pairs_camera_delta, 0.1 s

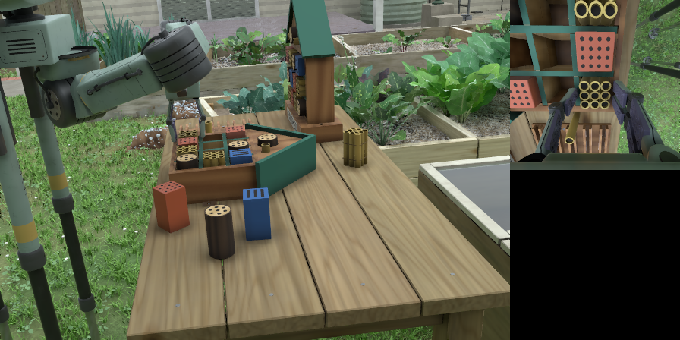R -173 -98 1370, 6 93 37, -99 10 -7, 60. Base. Camera 505, -7 -93 -37

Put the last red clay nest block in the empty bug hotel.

position x=+0 y=-5 z=-2 | base forward=+0 left=+0 turn_left=+0.0
